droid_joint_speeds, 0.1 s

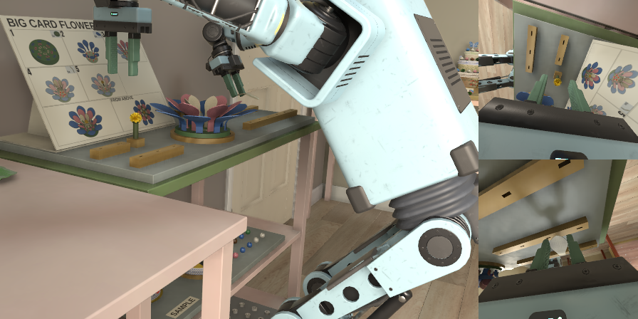R joints 129 42 -108 64 116 -108 31, 530 -361 881, -51 9 -86, -17 -99 0, 33. L joints 153 58 -107 113 -71 93 144, 457 287 991, 0 0 -100, 100 1 0, 42. Torso joints 342. Base. Camera -244 1119 1085, 44 -86 -25, -88 -47 5

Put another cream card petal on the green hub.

[0.00, -0.02, 0.00, 0.00, -0.04, -0.02, -0.08, 0.73, 0.00, 0.00, 0.00, 0.00, 0.00, 0.00, 0.00, 0.62, 0.000, 0.000, 0.000, 0.00]
